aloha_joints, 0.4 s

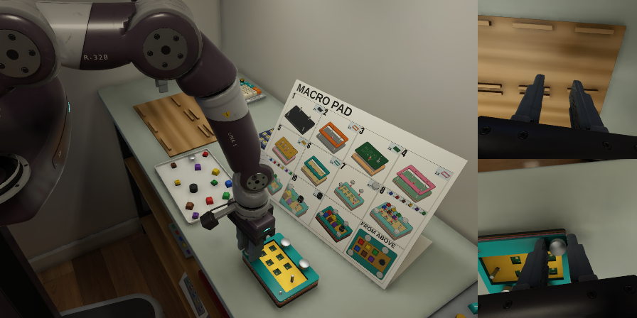R joints 3 53 29 79 1 20 -24, 469 -208 44, -1 0 -100, -36 93 1, 28. L joints 40 43 21 95 0 21 -31, 365 441 120, -1 -1 -100, -15 99 0, 36. Torso joints 867. Base. Camera 321 -674 683, 20 75 -63, 96 -27 -1
[0.693, 0.754, 0.364, 1.658, 0.002, 0.372, -0.546, 0.38, 0.050, 0.927, 0.508, 1.376, 0.012, 0.341, -0.427, 0.30, 0.867, 0.000, 0.000, 0.000]

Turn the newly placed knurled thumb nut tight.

[0.693, 0.753, 0.364, 1.658, 0.002, 0.372, -0.546, 0.38, 0.050, 0.922, 0.513, 1.374, 0.006, 0.340, -1.347, 0.30, 0.867, 0.000, 0.000, 0.000]
